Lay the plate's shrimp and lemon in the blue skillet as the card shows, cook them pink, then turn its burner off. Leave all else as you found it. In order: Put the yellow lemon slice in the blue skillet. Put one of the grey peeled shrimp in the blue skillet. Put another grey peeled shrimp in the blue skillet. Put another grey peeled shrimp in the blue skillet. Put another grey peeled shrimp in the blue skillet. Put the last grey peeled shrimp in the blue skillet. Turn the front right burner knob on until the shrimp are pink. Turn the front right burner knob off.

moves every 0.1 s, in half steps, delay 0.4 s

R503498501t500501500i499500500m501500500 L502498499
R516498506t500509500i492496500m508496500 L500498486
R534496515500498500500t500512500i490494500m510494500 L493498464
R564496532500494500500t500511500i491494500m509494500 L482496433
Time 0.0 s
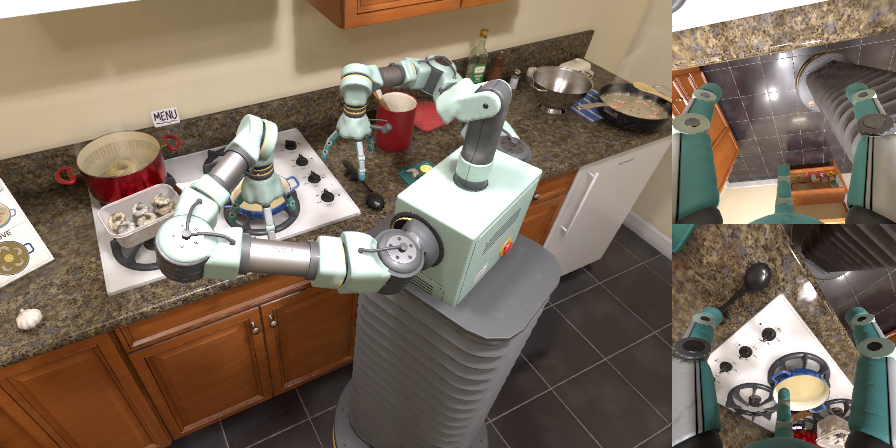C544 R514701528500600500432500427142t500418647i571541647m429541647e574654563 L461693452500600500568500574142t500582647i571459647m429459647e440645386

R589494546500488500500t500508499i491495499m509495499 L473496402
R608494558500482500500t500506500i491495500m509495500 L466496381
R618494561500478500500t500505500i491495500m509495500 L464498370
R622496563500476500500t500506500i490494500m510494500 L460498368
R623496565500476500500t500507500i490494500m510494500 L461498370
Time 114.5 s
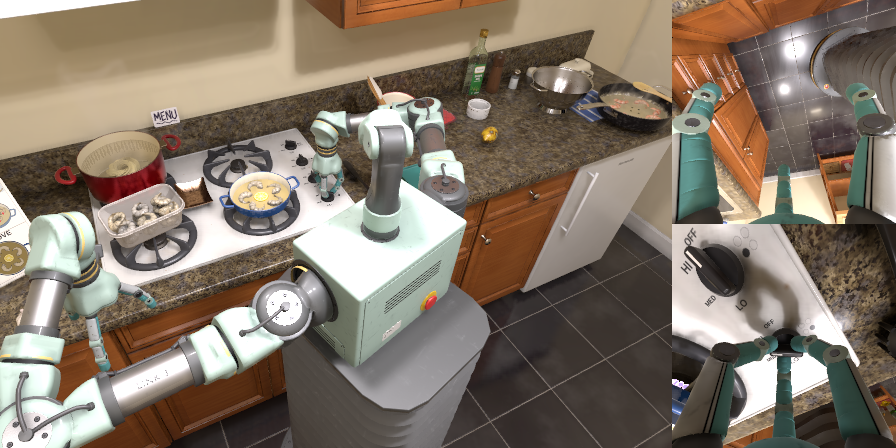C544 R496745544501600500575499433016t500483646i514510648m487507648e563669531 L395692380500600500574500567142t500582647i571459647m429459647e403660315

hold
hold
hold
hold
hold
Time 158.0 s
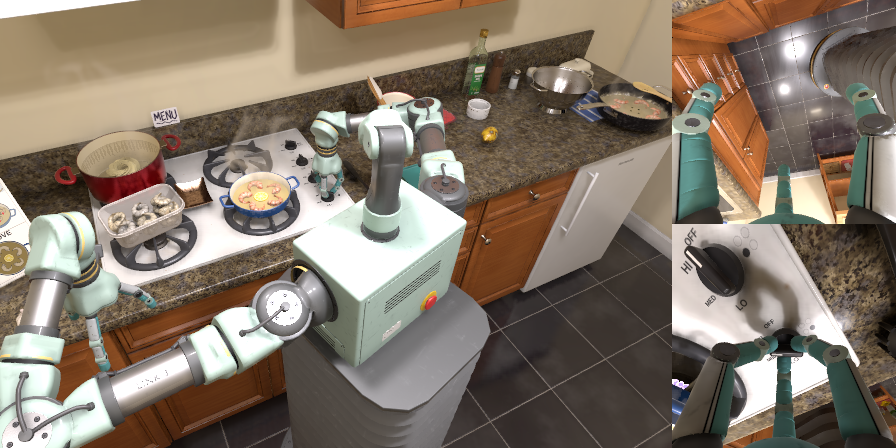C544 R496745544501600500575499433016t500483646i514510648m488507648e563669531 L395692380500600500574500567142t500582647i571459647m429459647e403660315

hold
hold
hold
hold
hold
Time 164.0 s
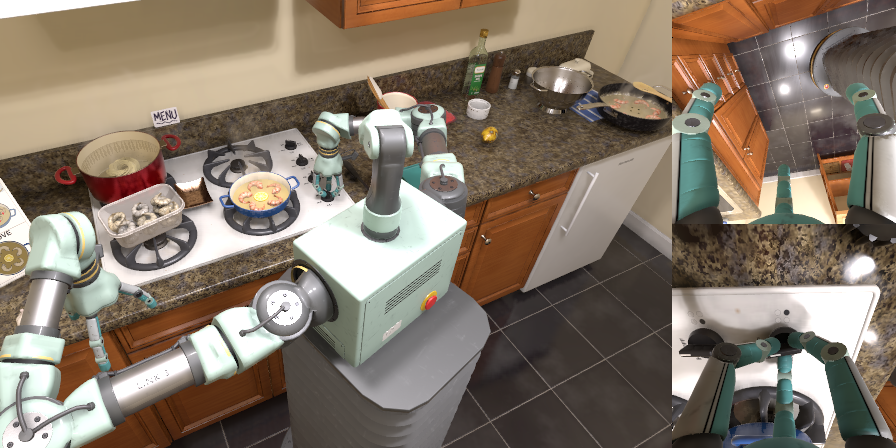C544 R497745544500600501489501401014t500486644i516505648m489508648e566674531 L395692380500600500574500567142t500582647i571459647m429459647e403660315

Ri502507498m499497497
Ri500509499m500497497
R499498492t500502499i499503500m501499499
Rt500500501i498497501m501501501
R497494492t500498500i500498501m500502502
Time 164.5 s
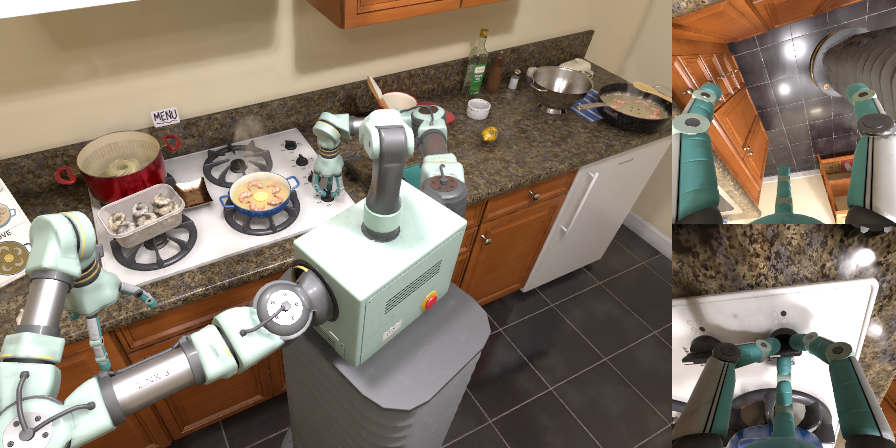C544 R497745544500600500483500402015t500487644i516507646m487507646e566674531 L395692380500600500574500567142t500582647i571459647m429459647e403660315

Rt500498500i501500500m498502501
R498488496t500497499i502502500m496502500
R498474498t500492500i506506500m491506500
R498450498t500480501i515512500m484509500
R500424498t500471500i521517499m481511500
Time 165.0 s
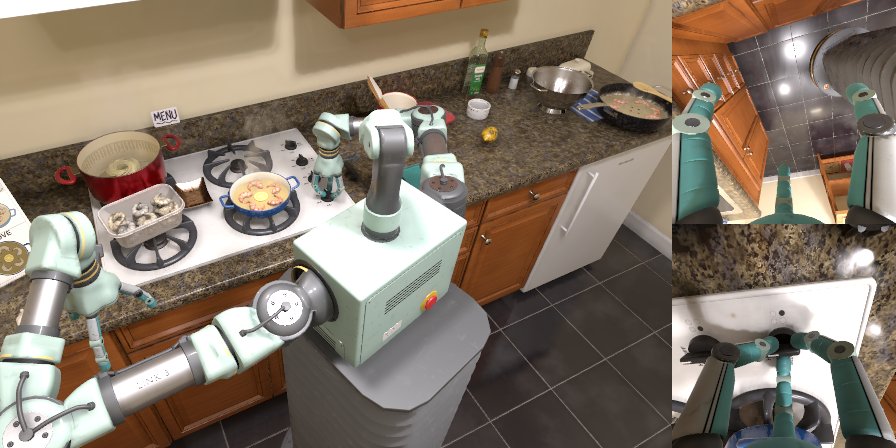C544 R497745543500600500483500402019t500484645i518507646m486508647e566674531 L395692380500600500574500567142t500582647i571459647m429459647e403660315

R507404493t500482501i515511500
R516390486t500494501i506504500
R525392477i499499501
R530404471
R530426469
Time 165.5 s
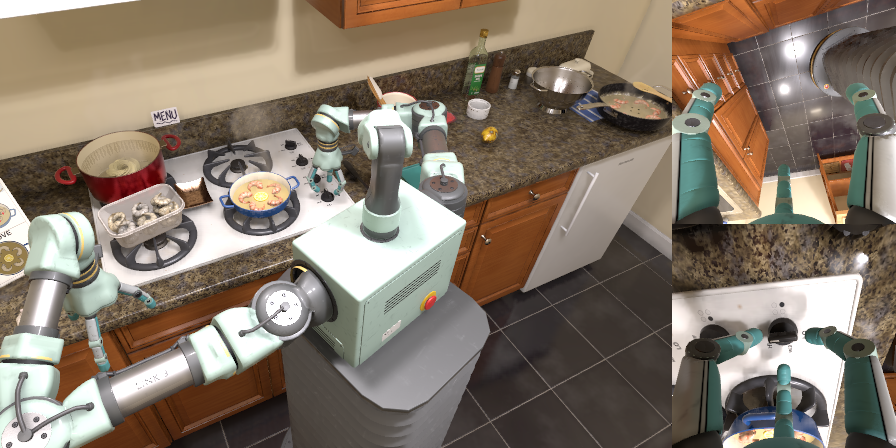C544 R497737543500600500483500401062t500459646i535520646m469518647e566671531 L395692380500600500574500567142t500582647i571459647m429459647e403660315

R527446473
R521464480
hold
R507490495
hold
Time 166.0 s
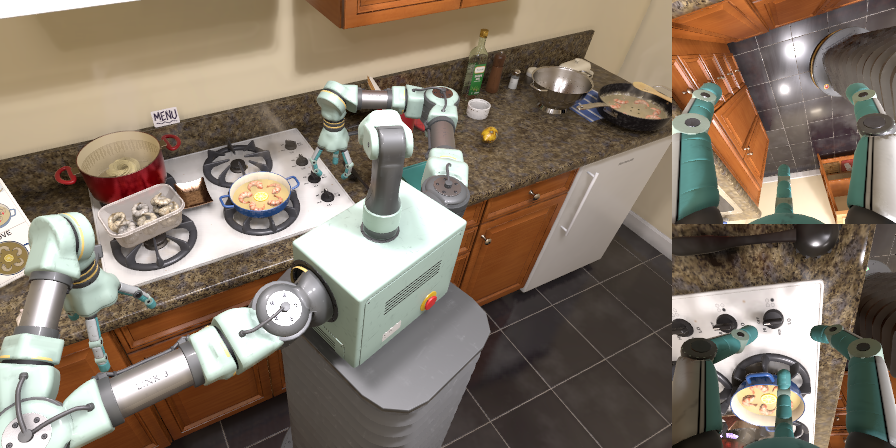C544 R501718538500600500483500401068t500458647i536521647m464521646e571661530 L395692380500600500574500567142t500582647i571459647m429459647e403660315

hold
hold
hold
hold
hold
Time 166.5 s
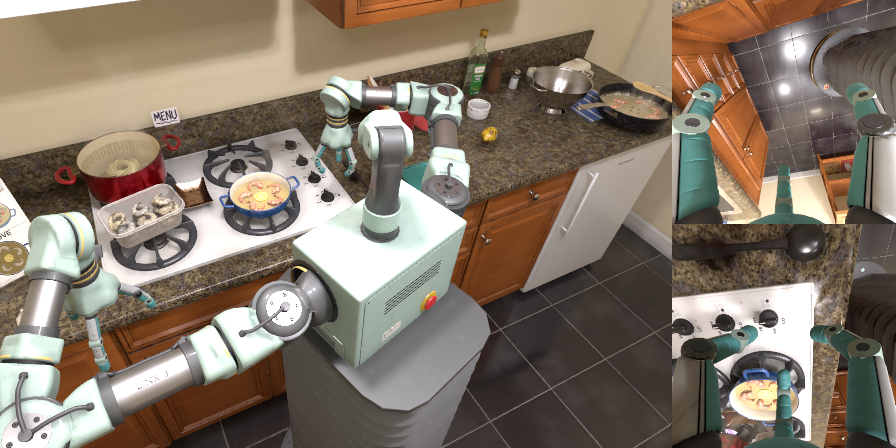C544 R503714536500600500483500401068t500458647i536521647m464521646e573659530 L395692380500600500574500567142t500582647i571459647m429459647e403660315

hold
hold
hold
hold
hold
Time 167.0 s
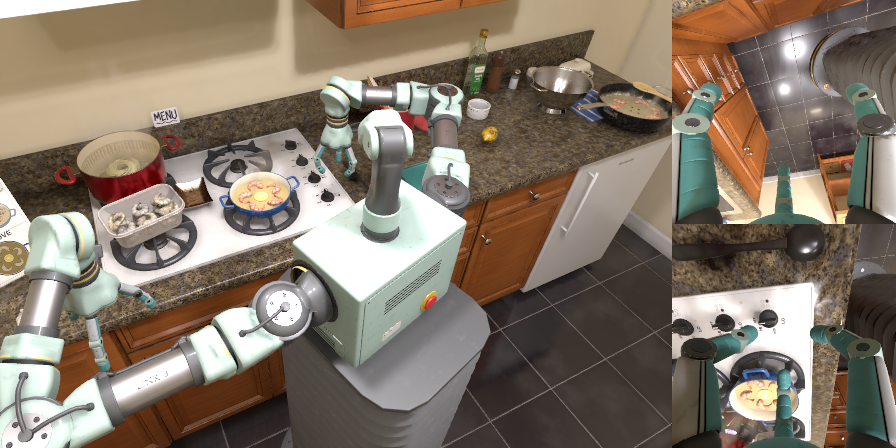C544 R503714536500600500483500401068t500458647i536521647m464521646e573659530 L395692380500600500574500567142t500582647i571459647m429459647e403660315

hold
hold
hold
hold
hold
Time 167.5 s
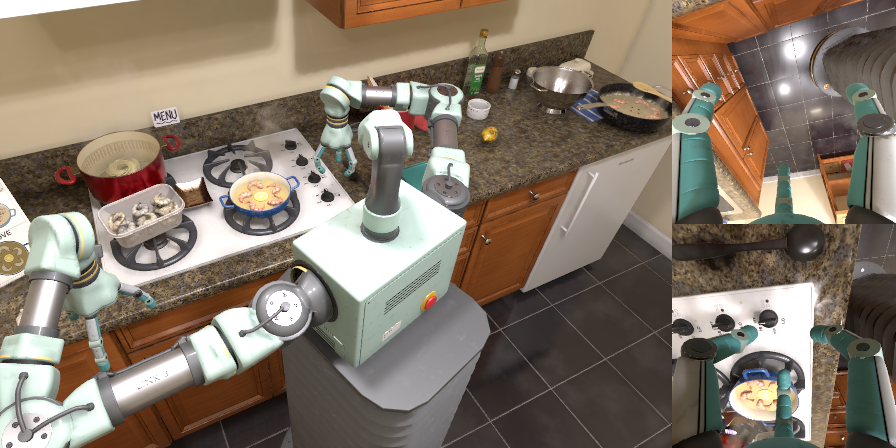C544 R503714536500600500483500401068t500458647i536521647m464521646e573659530 L395692380500600500574500567142t500582647i571459647m429459647e403660315

hold
hold
hold
hold
hold
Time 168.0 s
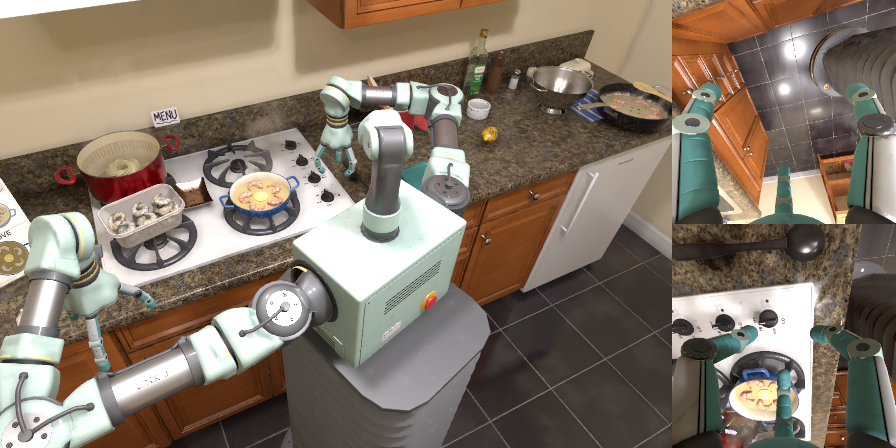C544 R503714536500600500483500401068t500458647i536521647m464521646e573659530 L395692380500600500574500567142t500582647i571459647m429459647e403660315

done
